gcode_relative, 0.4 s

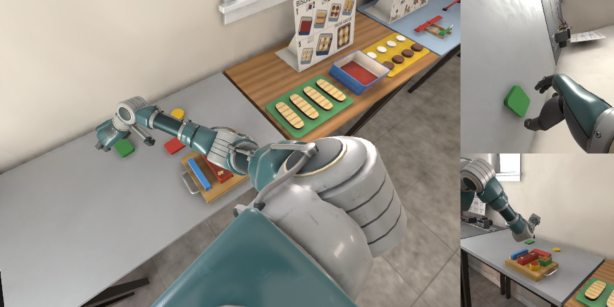R 677 -13 58, 53 -3 -85, 5 100 0, 71, tips 15 4 125, 24 90 126, 6 90 126, -10 40 66, -22 39 60. Base. Camera 100 -48 688, 33 -33 -88, -70 -71 0

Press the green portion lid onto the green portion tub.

G91 G1 X-2.3 Y-0.2 Z0.4
